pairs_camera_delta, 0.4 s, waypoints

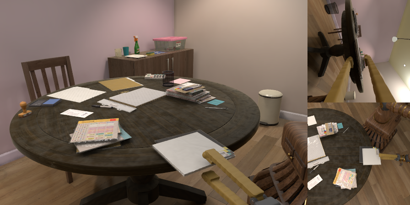R 167 187 698, -38 -29 88, -3 -94 -33, 50. Camera 1131, -3 -94 -33

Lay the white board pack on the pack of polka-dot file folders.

position x=-2 y=-2 z=+4 rotation rx=-0.2 ry=-0.1 rz=-0.1
